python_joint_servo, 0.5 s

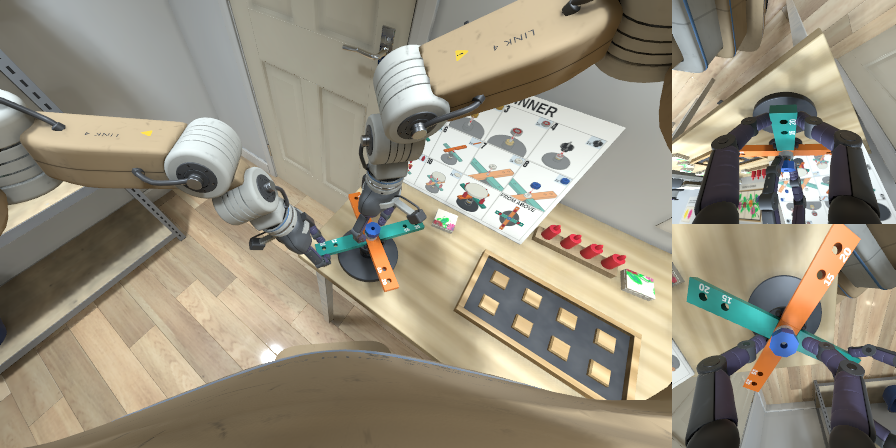R joints 110 3 -123 98 -56 14 56, 370 -101 120, 0 0 -100, -62 79 0, 42, tips 0 -29 146, 0 29 147. L joints 85 15 -102 107 -53 -14 10, 344 7 93, 10 -42 -90, 97 23 0, 24, tips 0 20 145, 0 -20 146. Torso joints 532. Base. Camera 90 -4 588, 54 -3 -84, -6 -100 0
right.servo_j([1.915, 0.044, -2.146, 1.709, -0.978, 0.248, 0.979])
right.gripper.move(0.042)
right.move_thumb(0.000, -0.029, 0.146)
right.move_index(0.000, 0.029, 0.147)
left.servo_j([1.492, 0.263, -1.778, 1.863, -0.933, -0.250, 0.170])
left.gripper.move(0.024)
left.move_thumb(0.000, 0.020, 0.145)
left.move_index(0.000, -0.020, 0.146)
torso.move(0.532)
base.move(0.000, 0.000, 0.000)

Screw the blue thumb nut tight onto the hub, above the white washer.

right.servo_j([1.981, 0.007, -2.241, 1.726, -0.861, 0.293, -0.094])
right.move_index(0.000, 0.029, 0.146)
left.servo_j([1.495, 0.264, -1.776, 1.866, -0.936, -0.248, 0.173])
left.gripper.move(0.009)
left.move_thumb(0.000, 0.001, 0.138)
left.move_index(0.000, 0.007, 0.134)
torso.move(0.531)
